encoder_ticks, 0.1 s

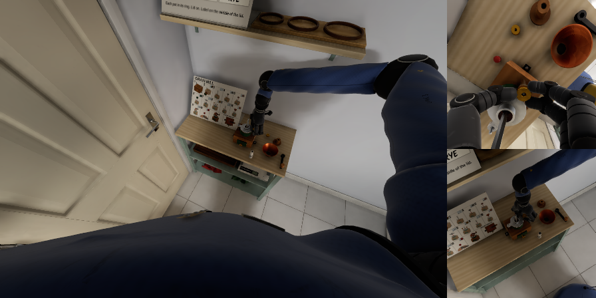R joints 84 27 -110 90 -67 -5 -44, 776 -115 134, -1 0 -100, -96 -29 1, 14, tips 0 -18 157, 15 20 159, -15 17 159. Torso joints 930. Base. Camera 127 4 930, 51 7 -86, 13 -99 0
3002,2353,792,3072,1287,1986,1549,14,0,-18,157,15,20,159,-15,17,159,930,0,0,2048

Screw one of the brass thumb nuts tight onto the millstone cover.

2973,2365,842,3069,1257,1963,1828,0,0,-9,153,15,13,156,-15,11,156,930,0,0,2048
